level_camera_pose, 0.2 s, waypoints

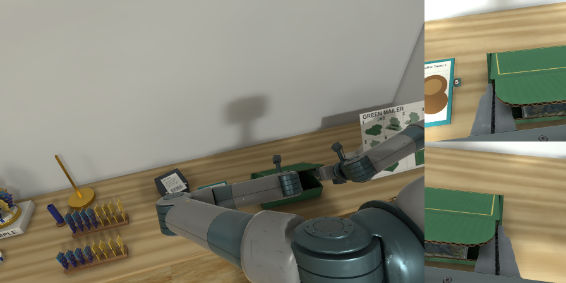R 372 756 734, -15 72 67, 98 3 19, 2. L 146 757 686, -14 73 67, 97 -3 23, 2. Base. Camera 1645, -5 60 80, 100 8 0
R593689433485572567598503519002 L537689422486573567597497523002 B500500500

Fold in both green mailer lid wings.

R593690433485570570598502520000 L536691421485570570598499522001
